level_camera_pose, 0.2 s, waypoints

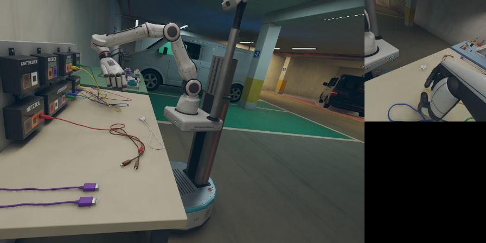R -319 258 1121, 20 97 17, 63 0 -77, 6, tips 24 47 154, 25 87 156, 9 62 106, -14 57 94, -30 55 85. Base. Camera 1210, 6 31 95, 98 -18 0
R420565530520597517563500423006t500500500i500500500m500500500r500500500l500500500 B500500500

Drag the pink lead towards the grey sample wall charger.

R413567543521597515553501415006 B501501500
